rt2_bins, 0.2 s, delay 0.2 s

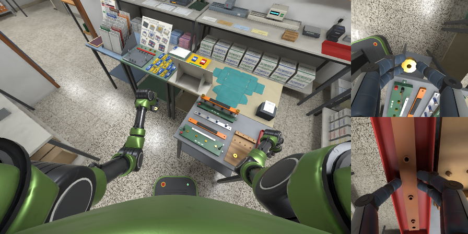R 349 -636 28, 0 1 -100, 51 86 1, 27, tips 0 -23 145, 12 21 147, -12 21 147. L 627 153 183, 0 0 -100, 93 -36 0, 18, tips 0 20 145, 12 -15 147, -12 -17 146. Base. Camera 101 -2 962, 50 0 -87, 1 -100 0

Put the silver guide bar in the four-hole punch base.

0 138 140 154 128 128 143 188 128 128 128 128 128 128 128 129 128 128 128 128 128 128 128 249 128 128 128 128 128 128 128 128 128 128 128 128
